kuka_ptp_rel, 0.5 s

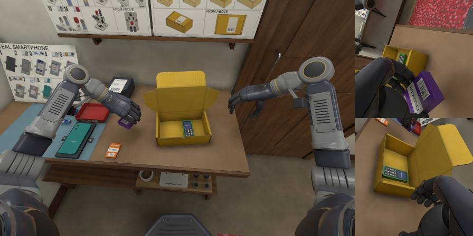R joints 53 59 -45 87 83 -101 -47, 487 -251 166, 2 5 -100, 36 93 6, 60, tips 15 9 124, 21 84 126, 4 84 125, -13 85 122, -28 87 109. L joints 48 64 -62 75 96 -97 -103, 510 204 107, 30 -16 -94, 50 87 1, 50, tips 15 -11 124, 21 -76 125, 4 -76 125, -13 -74 121, -28 -73 109. Torso joints 549. Base. Head 0 50. Camera 111 0 586, 64 0 -77, 0 -100 0

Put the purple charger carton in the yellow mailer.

R: PTP_REL {A1 -0.02, A2 0.06, A3 0.03, A4 -0.01, A5 0.04, A6 -0.02, A7 0.05}
R: GRIP(59.6)
L: PTP_REL {A1 -4.58, A2 -4.29, A3 -3.45, A4 17.85, A5 -14.00, A6 16.71, A7 34.89}
L: GRIP(35.0)
